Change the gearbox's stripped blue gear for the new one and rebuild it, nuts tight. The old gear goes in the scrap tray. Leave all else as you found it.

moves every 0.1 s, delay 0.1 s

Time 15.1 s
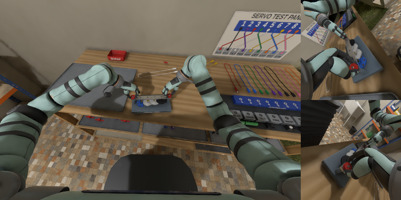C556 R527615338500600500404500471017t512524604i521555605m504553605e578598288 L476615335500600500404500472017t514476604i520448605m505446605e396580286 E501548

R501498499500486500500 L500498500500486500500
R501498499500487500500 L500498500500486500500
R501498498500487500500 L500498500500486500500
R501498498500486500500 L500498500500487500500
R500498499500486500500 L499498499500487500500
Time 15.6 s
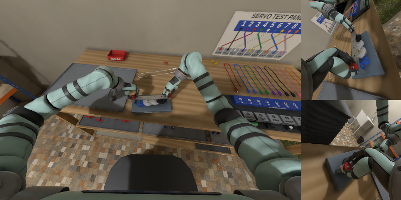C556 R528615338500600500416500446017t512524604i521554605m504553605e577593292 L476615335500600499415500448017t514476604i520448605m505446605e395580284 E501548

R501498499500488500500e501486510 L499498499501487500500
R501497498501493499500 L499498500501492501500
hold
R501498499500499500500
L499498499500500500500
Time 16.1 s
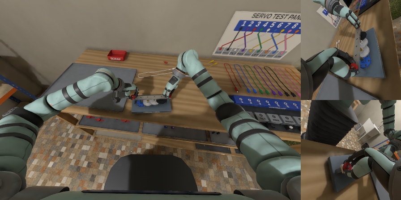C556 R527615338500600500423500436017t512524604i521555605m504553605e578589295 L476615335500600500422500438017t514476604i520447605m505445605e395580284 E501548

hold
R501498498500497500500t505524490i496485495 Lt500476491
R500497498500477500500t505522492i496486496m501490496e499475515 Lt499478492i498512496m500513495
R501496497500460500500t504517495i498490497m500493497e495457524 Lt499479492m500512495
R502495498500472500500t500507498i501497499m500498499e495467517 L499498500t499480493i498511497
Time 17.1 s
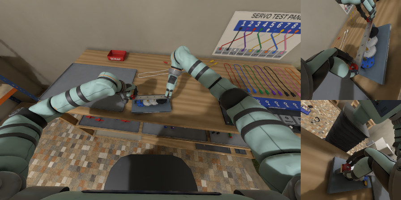C556 R527614338501600500442501419023t512521604i521557605m504557606e579578300 L476615335501600500453500412018t512477604i521447606m506445605e397583285 E501548

R500499499500552500500t501494500i500505500m501506499 Lt501501500i499498500m499499500
R500499499500554500500t501496500i499504500m501505500e527526473 L499496499500503501500t501501500i499498500m500499500
R501498499500554501500 L499498499500521501500t500502500i499498500m500498500
R501498499501554501500 L500499499499540500500t500505500i500494500m500495500
R500499499501554501500e518519475 L500499499499548500500t500506499i500492499m500493499e496493501
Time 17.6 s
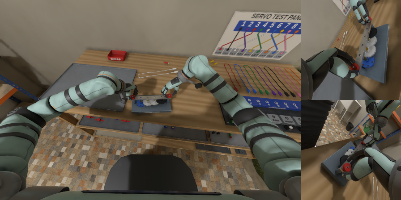C555 R528614338502600499400502506033t512517604i521562605m505562605e595590286 L476615335499600499429499430025t513480605i520442606m505441606e395580285 E501548

R500499499500553501500 L499498500500549499500t500504500i500494499m500496499
R500499499500553501500e505513485 L500498500500549499500i500498500
R500499499501553501500 L500498500500549499500
R499498499501554500500e487512498 L501498499500550499500i500501500
R499498498501554500500 L501498499500550500500
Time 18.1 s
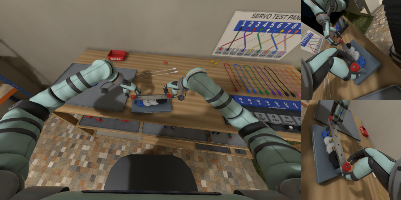C556 R528615338500600498453501588033t513517604i521562605m505562605e596597280 L475614336499600500401499516034t513484605i520437606m505437605e401577291 E501548

R499498499501554500500 L501498499499549500500t500499500
R500498499501553499500t500502500i499498500m500498500e453520506 L501498499499548500500t500497500i500504500m500502500
R500498499501548499500t500504500i499496500m500496500 L501498499500544500500t500495500i500505500m500504500
R499497499501542499500e431528489 L500498498500540500500t500495500i500505500
R499498499501533499500t500504500i500496500m500496500e425526479 L500498498500532501500t500495500i500505500m500504500
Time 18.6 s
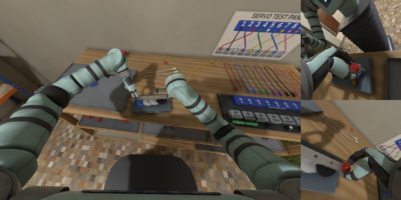C556 R528614338498600500543501590027t512519604i520559605m505559605e569609279 L475614335501600500448500585026t513480605i520442605m505440605e418571302 E501548

R499500497500518498500i500497500m500496500 L500499499500516501500t500496500i500505500m500504500
R499501497t501498500i500497500m500496500 L501500499t499500500i500505500m500504500
Ri500497500m500496500 Li499500500m500504501
R501500499i500497500m500501500 Li500499500m500504501
Ri500497500 Lt500493499i499504499m500501499
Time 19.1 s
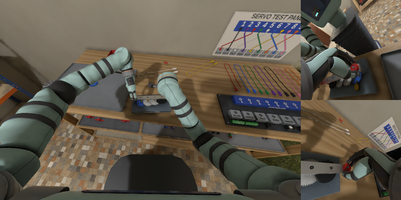C556 R528615338500600500557500582025t513518604i520555605m505555605e557613274 L476615336500600500460500592022t513480605i520444606m505445606e422570304 E501548

Rt500502500i500501500m500499500 L500499499t501486497i499509498m500504497
Rt501510498i500497499m500495498 Lt501485496m500505497
Rt501517496i499494498m500491497 Li499509498m500506498
Rt501518496i499492498m500491497
R500498499500492500500t501516496i499492498m500491497 L500498498501492500500i498509497
R500498498500471500500i499492498 L500498498501471500500
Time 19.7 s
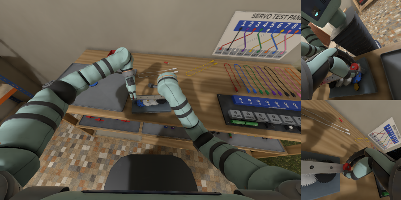C556 R528615338500600500555500583019t513523604i520554605m505554605e560612275 L476615335500600500459500591019t512477604i521446606m505445605e421570303 E501548

R500498497500454500500e582472519 L501499498500454500500e469518482
R500499497499447501500 L500499499500448500500t503484496m500506498
R500499498499446501500m499490496 L499498499500447499500t504482494i499510497
R500498497499446501500e540482495 L499499499501447499500t504480494i499511497m500507498
R500498497500446501500 L499499499501446499500m500507497
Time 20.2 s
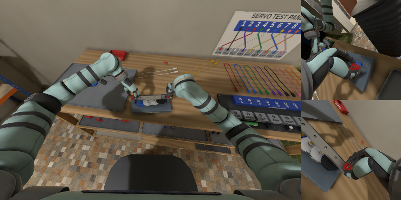C556 R527615338501600499470501596018t513524604i520555605m505555605e594599279 L475615335499600500403499525018t512477604i521446605m505446605e402577291 E501548

R500499498500446501500 L500498498500447499500e477504480
R501499498500446501500e506488507 L500499498500447500500i497512496
R501499498499447501500 L500499498501447500500
R500499498499447501500 L500499498501447500500e503509498
R500499498499446501500 L500499498500447500500
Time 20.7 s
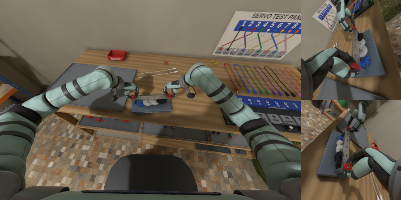C556 R528615338501600500403501524018t512524604i520555605m504555605e597591285 L476615335499600499428499431018t512477604i521446606m506445605e395579285 E501548

R500499498500446500500e474483527 L500499498501446500500
R500499498500447500500 L500499498501446501500
R500499498500448500500 L500499498500447501500
R500499498500448499500 L500499498500448501500
R500498498500456499500t502511497i499495499m500494498 L501498499501456502500t502488497i498508498m499505499e534489524
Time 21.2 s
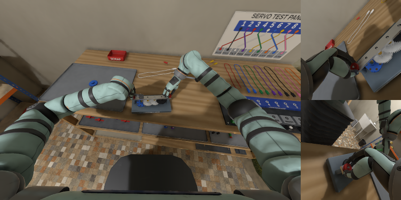C556 R527615338500600500429500430018t512522604i520553605m504553605e582579299 L475615335502600499522498402018t513476604i521446606m506445605e411584293 E501548

R500497499500476499500t500503500i500499500m500499500 L501497499501476502500t500497500i499502500m500501500
R501497499t499500500i500501500m500501500 Lt500501500i500499500m500499500e506486509
R501497498t499499500i500502500m500502500 L500497499500498501500t500501500i500499500m501498500
R500498498501507500500t499499500i500502500m500502500 L501497498500506501500t500501499i500498499m500498499
R500498498500527500500t500498500i500503500m500503500 L501498498499527500500t500502500i500498500m500497500
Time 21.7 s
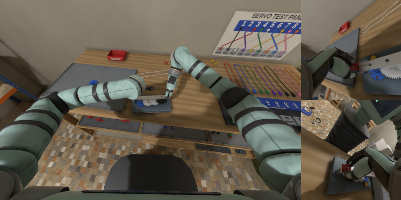C556 R528614338501600500453500412022t512520604i520555605m504555605e579576301 L476614335501600500550500413022t512479605i521444606m506444605e414579298 E501548

R500498498500545500500t500496500i500505500m500506500e525524481 L500499498499545500500t500506500i500492500m500494500
R500498499500552500500i500505500 L499498499501553500500t500505500i500494500m500493500
R501499499500554500500t501498500i500504500m501504500 L499498499501554499500i499496499m500496500
R501499499500554501500 L500498499501554499500m500499500
R500499500501554501500e521520473 L500498500501554499500m500501500
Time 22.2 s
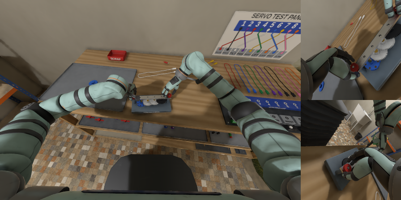C556 R528614338502600499402502479032t512516604i520561605m505561605e594588289 L476614335499600499466498406034t512484604i520438605m505437605e397580287 E501548

R500499500501554501500i500501500 L499498500500554499500
R500498499501554501500 L499498500500553499500
R500498498501553501500e504512487 L500498500500553499500
R500498499501553501500 L500498500499553499500e518500515
R500499499500554500500 L500498500499554499500
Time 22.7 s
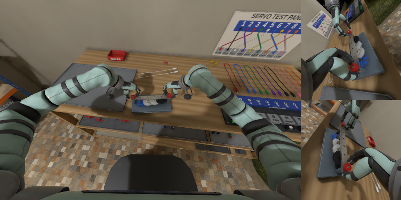C556 R528614338501600499431501573033t513516604i520562605m505562605e599595280 L475614335498600500402499480033t512484604i520438605m505437605e397576289 E501548

R499499499500554500500e474513506 L500498499499554499500
R499498500501554500500 L501498499499554500500
R499497499502549499500t500504500i500497500m500496500 L501497499500550500500t500496500i500503500m500504500
R499497499502537499500t500505500i500496500m500495500 L501497499500537500500t500495500i500504500m500505500
R499497499501526499500i500496500 L501498499500526501500
